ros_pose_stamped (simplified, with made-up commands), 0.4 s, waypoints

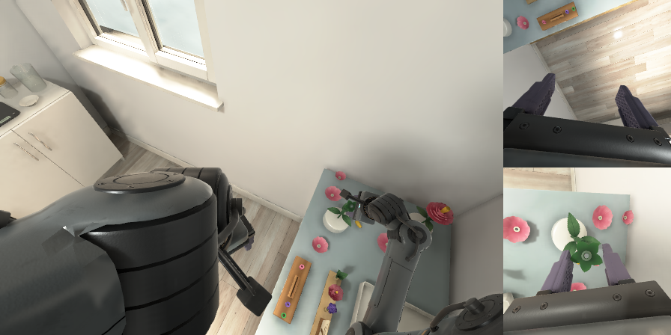R 304 -522 1011, 35 -25 -90, 57 -71 42, 47. L 318 -34 1363, 0 0 -100, 0 100 0, 94. Base. Camera 220 -38 1755, 47 -30 -83, -53 -85 0
right_pose: {position: {x: 0.3041, y: -0.5219, z: 1.0108}, orientation: {x: 0.916, y: 0.334, z: 0.126, w: 0.183}}
right_gripper: {position: 0.0468}
left_pose: {position: {x: 0.3185, y: -0.0337, z: 1.3631}, orientation: {x: 0.000, y: 1.000, z: 0.001, w: 0.000}}
left_gripper: {position: 0.0940}
base: {forward: 0.0000, left: 0.0000, turn_left: 0.000}

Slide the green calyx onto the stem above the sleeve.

right_pose: {position: {x: 0.3073, y: -0.5258, z: 1.0095}, orientation: {x: 0.934, y: 0.301, z: 0.162, w: 0.101}}
right_gripper: {position: 0.0450}
left_pose: {position: {x: 0.3186, y: -0.0336, z: 1.3631}, orientation: {x: 0.000, y: 1.000, z: 0.000, w: 0.000}}
base: {forward: -0.0001, left: 0.0000, turn_left: 0.000}
